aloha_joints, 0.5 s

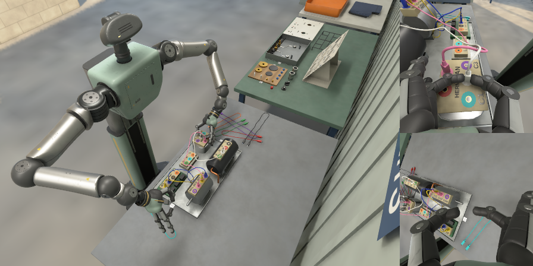R joints 79 85 -85 116 -47 10 -168, 521 -322 250, 41 49 -77, 42 -85 -32, 22, tips 0 -21 129, 23 101 131, 0 19 130, -23 103 129. L joints 33 72 -77 109 -31 31 110, 329 170 78, -6 -88 -48, -100 8 -2, 8, tips 0 15 129, 23 -78 145, 0 -10 131, -23 -78 145. Torso joints 819. Base. Camera 905 -639 1247, -38 54 -75, 84 55 -4
[0.569, 1.264, -1.336, 1.905, -0.544, 0.537, 1.928, 0.06, 0.000, 0.015, 0.129, 0.023, -0.078, 0.145, 0.000, -0.010, 0.131, -0.023, -0.078, 0.145, 1.378, 1.489, -1.487, 2.023, -0.826, 0.172, -2.932, 0.17, 0.000, -0.021, 0.129, 0.023, 0.101, 0.131, 0.000, 0.019, 0.130, -0.023, 0.103, 0.129, 0.819, 0.000, 0.000, 0.000]

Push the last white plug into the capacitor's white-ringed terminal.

[0.569, 1.268, -1.333, 1.911, -0.544, 0.536, 1.931, 0.14, 0.000, 0.018, 0.128, 0.023, -0.099, 0.132, 0.000, -0.016, 0.131, -0.023, -0.100, 0.131, 1.377, 1.490, -1.488, 2.023, -0.825, 0.172, -2.932, 0.17, 0.000, -0.020, 0.129, 0.023, 0.104, 0.128, 0.000, 0.019, 0.130, -0.023, 0.103, 0.128, 0.819, 0.000, 0.000, 0.000]
